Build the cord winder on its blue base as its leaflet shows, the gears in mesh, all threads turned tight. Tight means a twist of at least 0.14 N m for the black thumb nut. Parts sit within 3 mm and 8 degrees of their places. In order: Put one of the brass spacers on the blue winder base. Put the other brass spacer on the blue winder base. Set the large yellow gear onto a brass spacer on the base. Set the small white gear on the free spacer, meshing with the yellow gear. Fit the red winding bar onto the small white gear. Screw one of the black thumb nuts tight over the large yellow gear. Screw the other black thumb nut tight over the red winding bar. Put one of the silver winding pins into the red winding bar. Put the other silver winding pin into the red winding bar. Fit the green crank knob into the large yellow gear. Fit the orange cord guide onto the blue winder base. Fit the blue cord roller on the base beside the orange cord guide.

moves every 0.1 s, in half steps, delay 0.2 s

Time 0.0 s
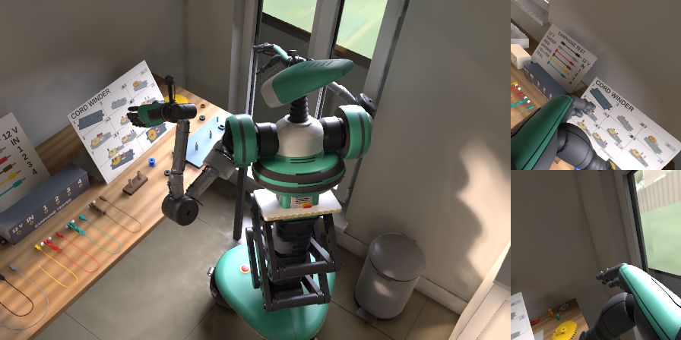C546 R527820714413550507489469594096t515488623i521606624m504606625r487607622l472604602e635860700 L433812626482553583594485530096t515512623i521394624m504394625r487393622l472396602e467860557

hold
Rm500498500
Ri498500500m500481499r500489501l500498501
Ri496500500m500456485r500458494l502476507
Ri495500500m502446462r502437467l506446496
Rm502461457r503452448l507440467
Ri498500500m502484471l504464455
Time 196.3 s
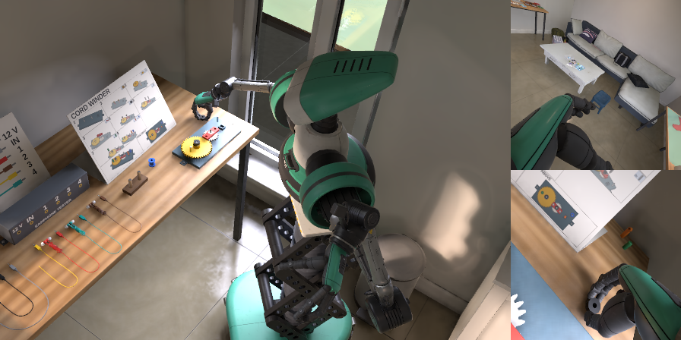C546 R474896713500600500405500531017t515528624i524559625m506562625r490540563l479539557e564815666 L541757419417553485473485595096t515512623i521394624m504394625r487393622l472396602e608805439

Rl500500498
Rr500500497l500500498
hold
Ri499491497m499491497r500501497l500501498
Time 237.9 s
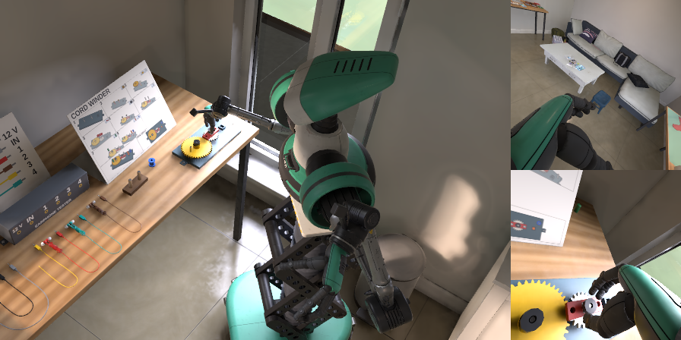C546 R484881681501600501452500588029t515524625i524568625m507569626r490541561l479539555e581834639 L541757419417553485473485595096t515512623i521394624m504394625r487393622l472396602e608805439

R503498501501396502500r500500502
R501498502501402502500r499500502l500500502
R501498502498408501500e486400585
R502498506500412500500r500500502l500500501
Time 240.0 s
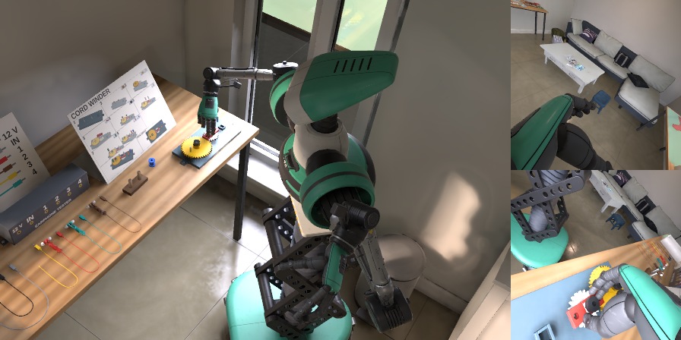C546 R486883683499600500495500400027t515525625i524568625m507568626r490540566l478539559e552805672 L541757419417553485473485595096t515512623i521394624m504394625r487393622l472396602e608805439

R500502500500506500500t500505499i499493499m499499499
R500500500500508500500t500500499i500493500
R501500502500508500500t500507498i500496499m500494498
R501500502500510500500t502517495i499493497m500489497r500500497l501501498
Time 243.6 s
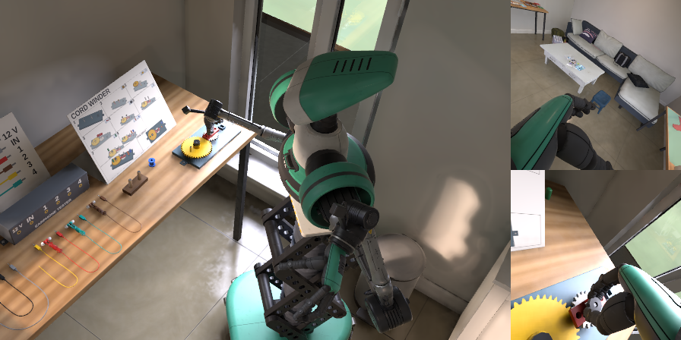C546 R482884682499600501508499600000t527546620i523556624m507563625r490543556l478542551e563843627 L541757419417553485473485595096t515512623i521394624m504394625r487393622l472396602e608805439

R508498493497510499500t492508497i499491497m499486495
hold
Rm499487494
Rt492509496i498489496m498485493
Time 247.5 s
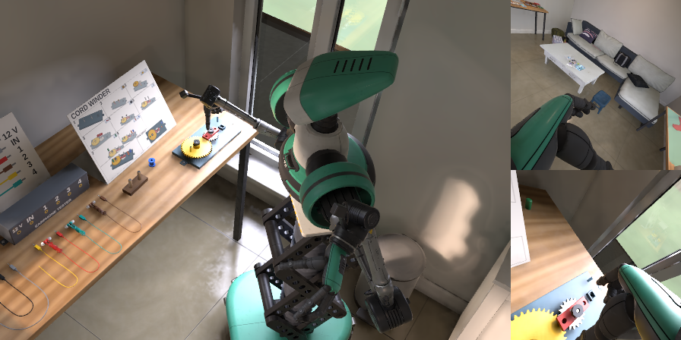C546 R483866682499600501513499599052t515500625i515590627m506543574r490540566l479539559e559843629 L541757419417553485473485595096t515512623i521394624m504394625r487393622l472396602e608805439

R468456468509466516500t500509488i500494489e528498503
R459472459515456518500t501511484i501489482e542496501
R451486453517450520500t501510487i501490485e551494500
R447496450518448517500t501511493i501491493
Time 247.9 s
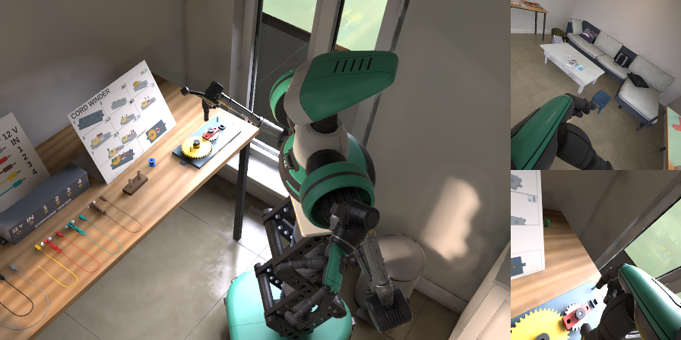C546 R477858676489599506493494600035t516512613i516581615m506543574r490540566l479539559e563842630 L541757419417553485473485595096t515512623i521394624m504394625r487393622l472396602e608805439

R447502448520446515500t500506499i500499500
R444502447519444513500t500505499i501495498m500500499r500501499l500500499
R442504448520444508500t500500499i501496500m500501500r500501500l500500501
R442504448520444504500t500501500i500495500m500500501r500500501
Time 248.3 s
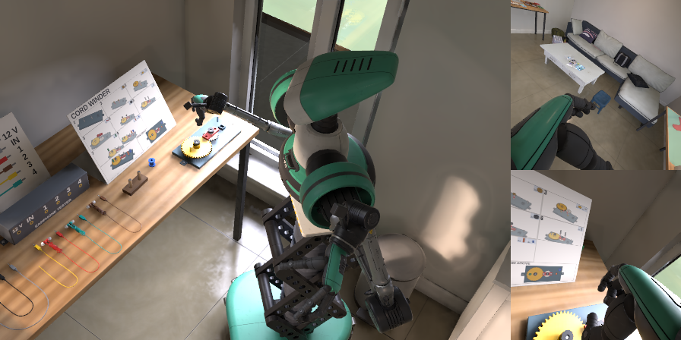C546 R467858666476596512459479589021t517522607i517574608m506543574r490540566l479539559e572840631 L541757419417553485473485595096t515512623i521394624m504394625r487393622l472396602e608805439

R442506446520444502500m500500501e504480545
R440504446519444500500i500498499l500500499
R438504447520444496500t500506498i501493497m500500498r500500498l500500498
R437502445521444493500t501502500i500499500m500500499r500500499l501500500
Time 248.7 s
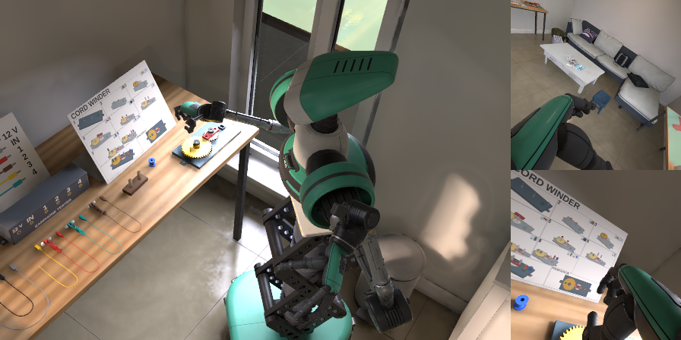C546 R455859655470594514429468563018t516523607i517569608m506544575r490540566l479539560e572837639 L541757419417553485473485595096t515512623i521394624m504394625r487393622l472396602e608805439

R437504445520444491500i500502501
R437504445519446487500m500500501r500500501l500500501
R437504445518446485500
R437504445520446483500
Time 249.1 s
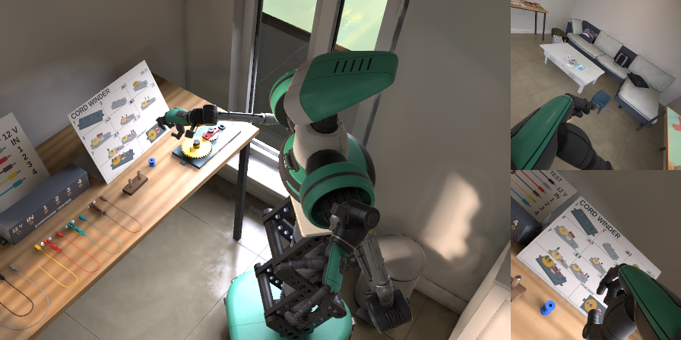C546 R442860642471594517408468523016t517525607i517569608m506543574r490540566l479539560e563832650 L541757419416553485473485595096t515512623i521394624m504394625r487393622l472396602e608805439

R439504444519446481500
R439506444518448479500
R440514446518448477500
R441530450518450477500
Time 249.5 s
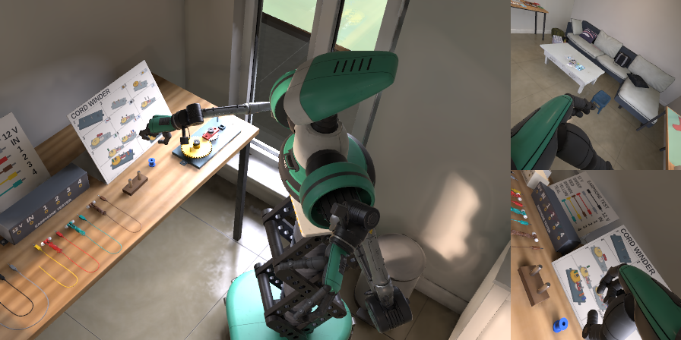C546 R432862632476595520403478489016t517525607i517569608m506543574r490540566l478539560e546823659 L541757419416553485473485595096t515512623i521394624m504394625r487393622l472396602e608805439

R445554455516454478500
R456576462512464479500
R473580477508478487500
R488570489503490495500
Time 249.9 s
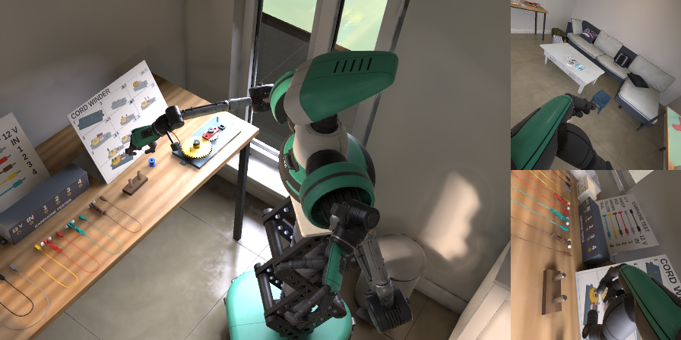C546 R423872624485595526409497458016t517525607i517569608m506543574r490540566l478539560e529820655 L541757419417553485473485595096t515512623i521394624m504394625r487393622l472396602e608805439

R497552499
R500532500
R501514502
hold
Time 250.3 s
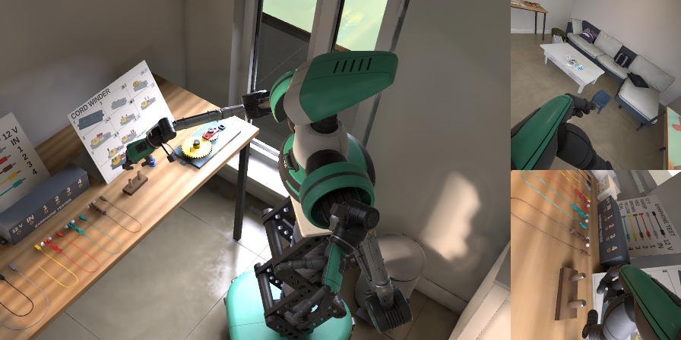C546 R421883623486595526411500454016t517525607i517569608m506543574r490540566l478539560e527823651 L541757419417553485473485595096t515512623i521394624m504394625r487393622l472396602e608805439

hold
hold
R500510500
R500522500
R500530500
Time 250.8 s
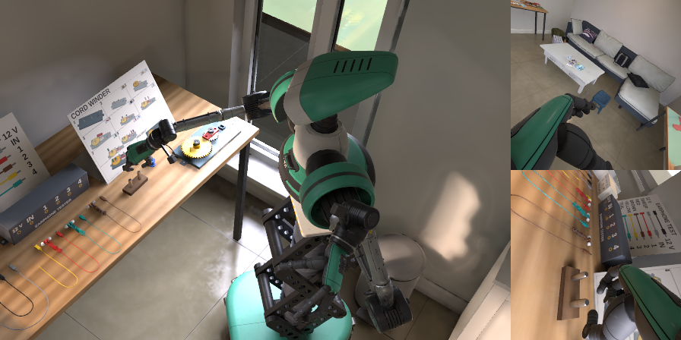C546 R421883623486595526411499454016t517525607i517569608m506543574r490540566l478539560e527824650 L541757419417553485473485595096t515512623i521394624m504394625r487393622l472396602e608805439

R500528500
R500526500
R501522497
hold
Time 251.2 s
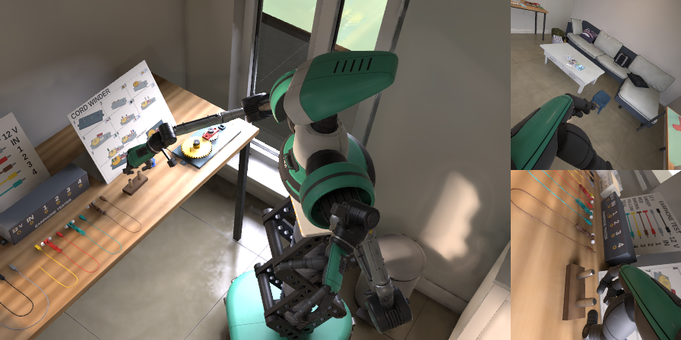C546 R421889623486596526411499454016t517525607i517569608m506543574r490540566l478539560e527825648 L541757419417553485473485595096t515512623i521394624m504394625r487393622l472396602e608805439

R500504500
hold
hold
hold
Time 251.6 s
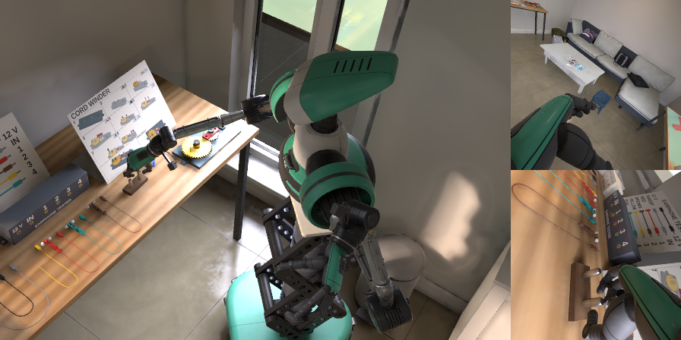C546 R421891622486595526411499454016t517525607i517569608m506543574r490540566l478539560e527826648 L541757419417553485473485595096t515512623i521394624m504394625r487393622l472396602e608805439

Rt500505499i500495500
hold
Rt500504500i500495500
Ri501495500
Rt500501500i501495500
Rt500502500i501495500
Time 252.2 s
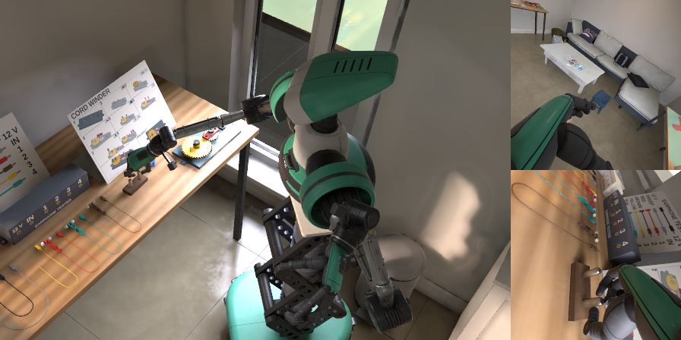C546 R421891622486595526411499454008t517530607i518563608m506543574r490540566l478539560e527826648 L541757419417553485473485595096t515512623i521394624m504394625r487393622l472396602e608805439

Rt500503500i500495500
Rt500504500i500495500
Rt500500499i500499499
Rt501503497i501496497m500500498r500500498l501501498
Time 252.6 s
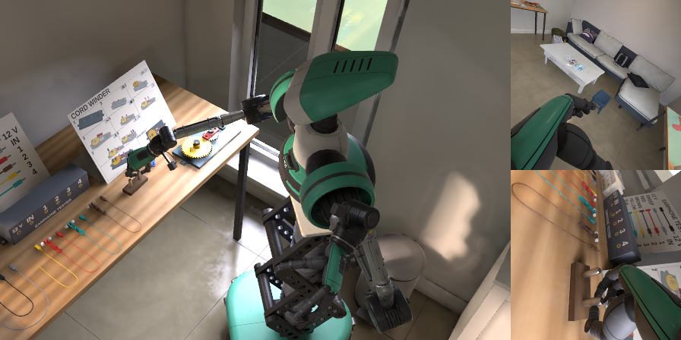C546 R421891623486595526411499454003t517532607i518558608m506543574r490540566l478539560e527826648 L541757419417553485473485595096t515512623i521394624m504394625r487393622l472396602e608805439

Rt501507496i502493495m500500497r500500497l501500497
Rt501508496i502492495m500500497r500500497l501500497
Rt500508497i501491496m500500497r500500497l501500497
Rm500500497r500500497
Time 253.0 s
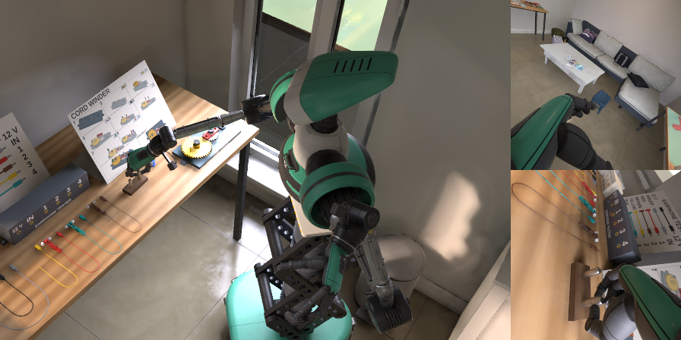C546 R421891623486595526411499454002t518534605i519557607m506544572r490540564l479539558e527826648 L541757419417553485473485595096t515512623i521394624m504394625r487393622l472396602e608805439

Rm500500497r500500497l500500498
Rt501508496m500500497r500500497l500500498
hold
Ri502491495m500500497r500501497l500501498
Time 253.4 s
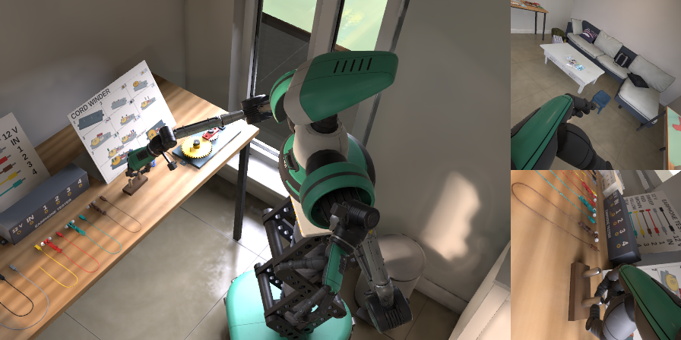C546 R421891623486595526411499454001t517534606i518557608m506544567r490540560l479539554e527826648 L541757419417553485473485595096t515512623i521394624m504394625r487393622l472396602e608805439

hold
R500498500
R500490500m500501498r499501499l500501499
R500482500
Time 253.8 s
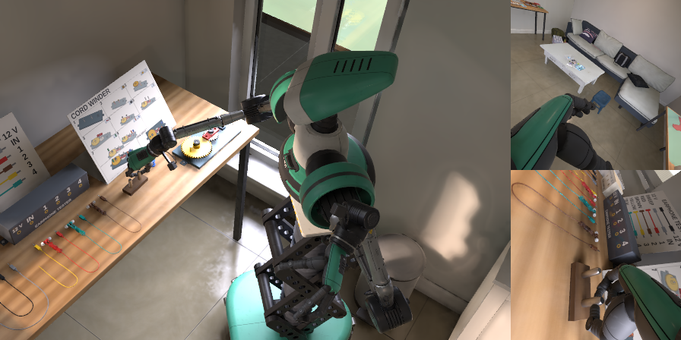C546 R421891622486595526411499454001t517534606i519557608m506544565r491541557l479540552e527826648 L541757419417553485473485595096t515512623i521394624m504394625r487393622l472396602e608805439

R500474500
R500470500r500502499l500501499
R501464502
R500458506
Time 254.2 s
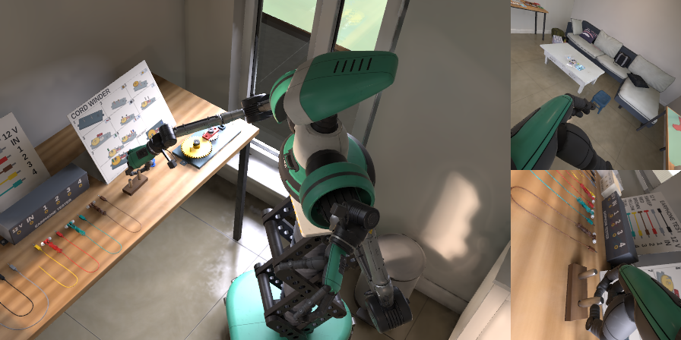C546 R421888623486595526411499454002t517534606i519557608m506545563r490541557l478541551e527825649 L541757419417553485473485595096t515512623i521394624m504394625r487393622l472396602e608805439

R505440521497502503500
R510422543494502506500
R522416573491504509500
R534422594487502513500
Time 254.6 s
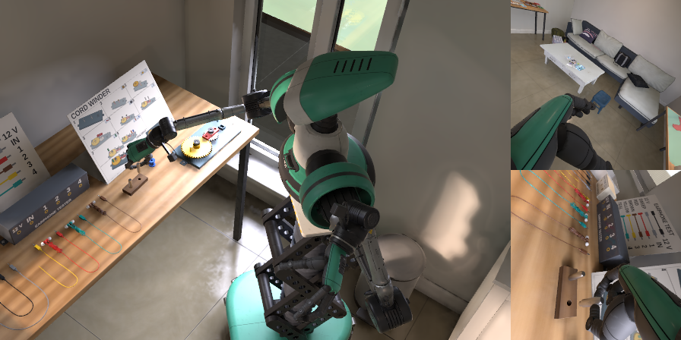C546 R422875626484596525411497455002t517534606i519557608m506545563r490543556l478542551e529820656 L541757418417553485473485595096t515512623i521394624m504394625r487393622l472396602e608805439

R544440601489500510500
R551456597492496509500e565408567
R557472588496492508500e568434545
R566486585500488506500e580480520
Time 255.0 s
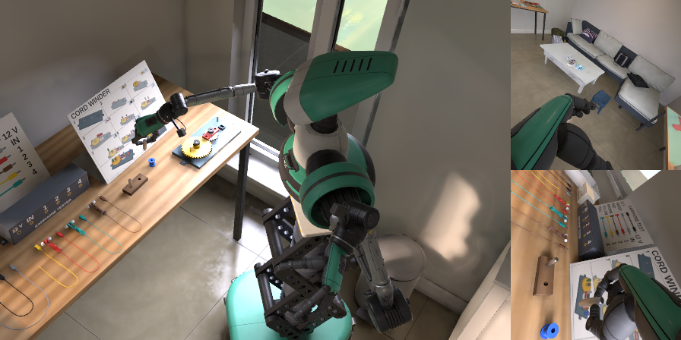C546 R429863645477596518411487456002t517534606i519557608m506545563r490543556l478542551e541804671 L541757419416553485473485595096t515512623i521394624m504394625r487393622l472396602e608805439

R576496588503488503500e592508503
R592504594507488502500e597518493
R603510594510486499500e598520484
R612518589511490496500e597520476
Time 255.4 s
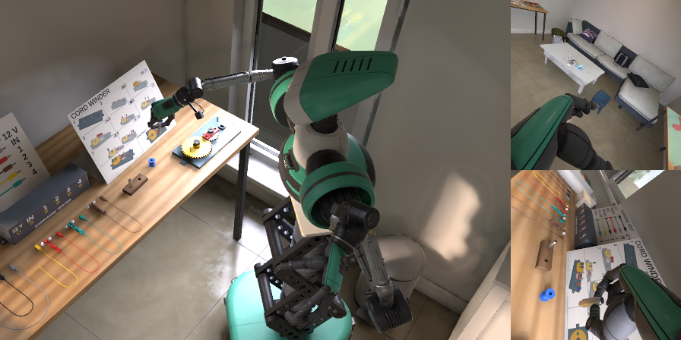C546 R441861658472595515416484449002t517534606i519557608m506545563r490543556l478542551e558803673 L541757418417553485473485595096t515512623i521394624m504394625r487393622l472396602e608805439

R616520583509496495500e592514471
R619522578506506492500e590524459
R620524574505514490500e585530451
R613532566503522489500e573540442
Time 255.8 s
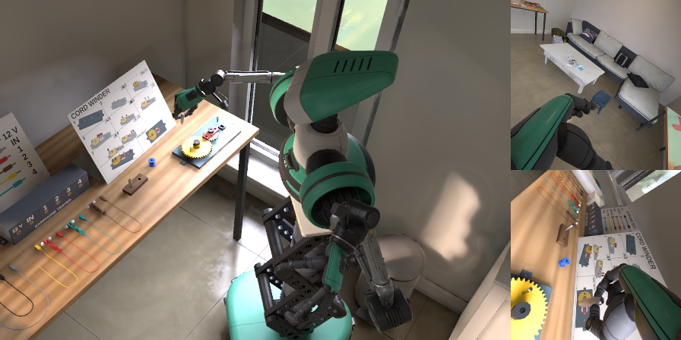C546 R465864677473594519419488443002t517534606i519557608m506545563r490543556l478542551e578807667 L541757419416553485473485595096t515512623i521394624m504394625r487393622l472396602e608805439

R603538556501524489500e561528448
R574544539497520492500
R544548523498514494500
R518544511
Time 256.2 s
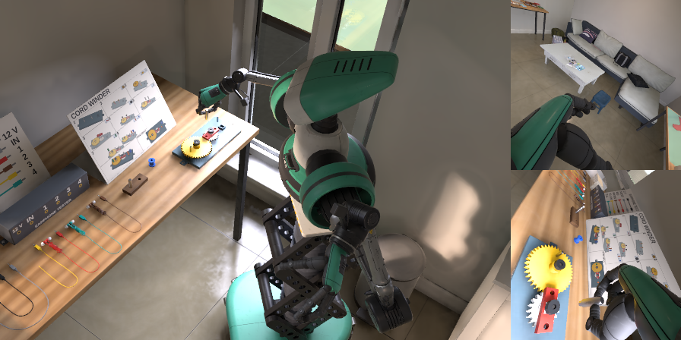C546 R483870688480596522412493454002t517534606i519557608m506545563r490543556l478542551e590813658 L541757419417553485473485595096t515512623i521394624m504394625r487393622l472396602e608805439

R506534504
R501520502
hold
hold
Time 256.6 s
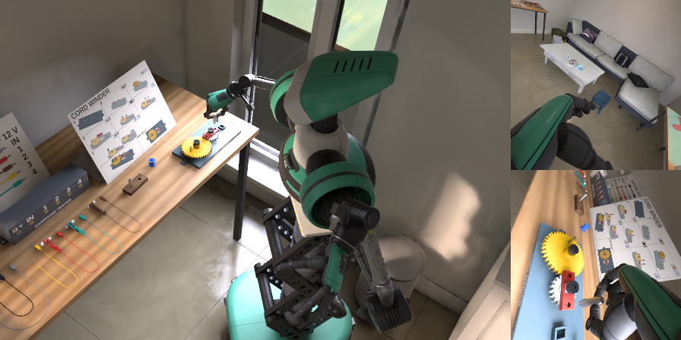C546 R486878690483596522410494458002t517534606i519557608m506545563r490543556l478542551e590815657 L541757419417553485473485595096t515512623i521394624m504394625r487393622l472396602e608805439

hold
R503502497
R506506494
R506510492499500498500
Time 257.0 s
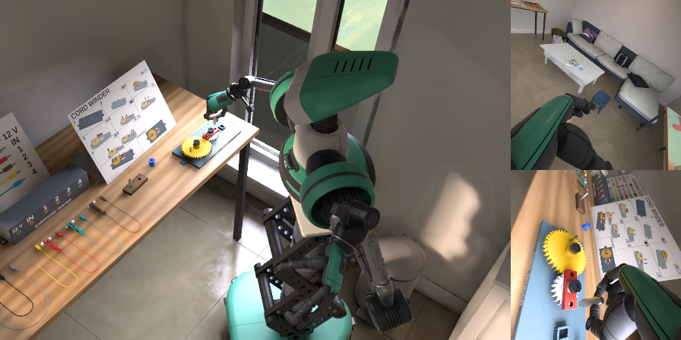C546 R487878690483596522410494458002t517534606i519557608m506545563r490543556l478542551e590815656 L541757419417553485473485595096t515512623i521394624m504394625r487393622l472396602e608805439

R503512495
R501514497
R500514500
R500508500
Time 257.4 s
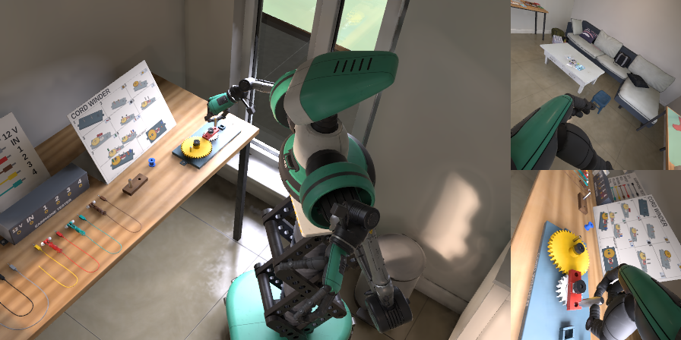C546 R488881689484596522410495458002t517534606i519557608m506545563r490543556l478542551e590815656 L541757419417553485473485595096t515512623i521394624m504394625r487393622l472396602e608805439

hold
hold
R500504500
R500506500498500501500
R498508501
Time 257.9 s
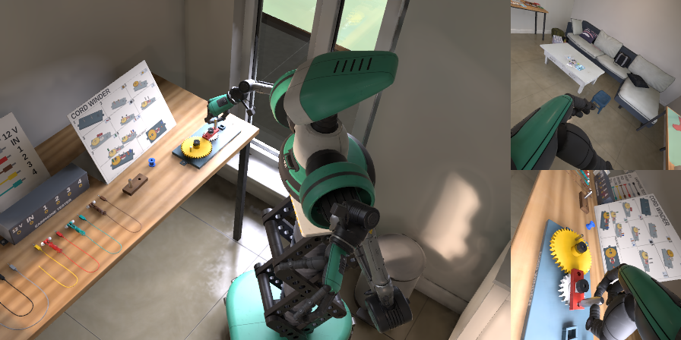C546 R487882689484596522410494458002t517534606i519557608m506545563r490543556l478542551e590816656 L541757419417553485473485595096t515512623i521394624m504394625r487393622l472396602e608805439

R500508500
R500510500
R500510500
R500506500
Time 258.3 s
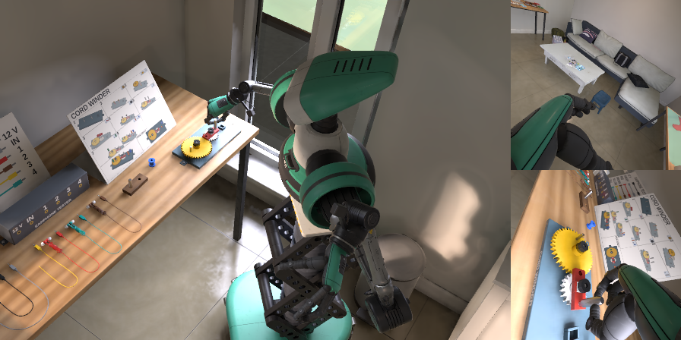C546 R487883689483596521410494458002t517534606i519557608m506545563r490543556l478542551e589817655 L541757419417553485473485595096t515512623i521394624m504394625r487393622l472396602e608805439

hold
hold
Rt501506497i501493496
Rt500502499i500497499
Rt500499500i500501500
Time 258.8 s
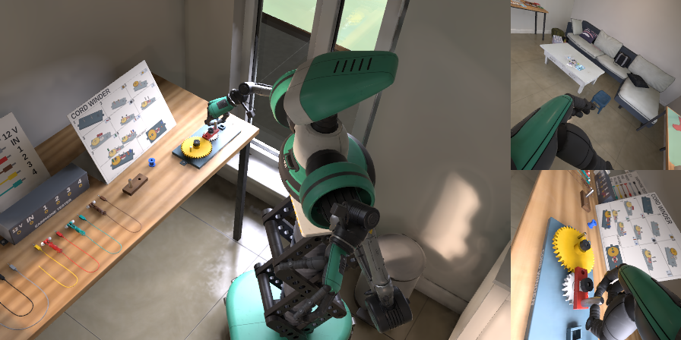C546 R487885689483596521410494458002t517534606i519557608m506545563r490543556l478542551e589817655 L541757419417553485473485595096t515512623i521394624m504394625r487393622l472396602e608805439

Rt500498500i500501500
Rt500498500i500502500
Rt500497500
Rt500495500i500507499m500500502r500499501l500499501
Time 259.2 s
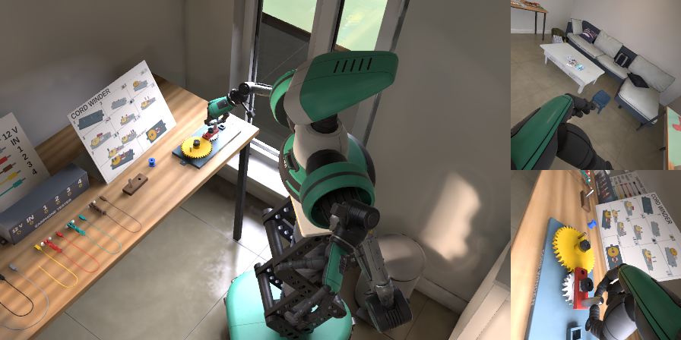C546 R487885689483596521410494458005t517532606i519559608m506545563r490543556l478542551e589817655 L541757419417553485473485595096t515512623i521394624m504394625r487393622l472396602e608805439

Rt500493500i499509499m500499506r500499502
Rt500496500m500500506r500498506l501498505
Rm500500506r500499504l501499503
Ri499501500m500500505l501499506
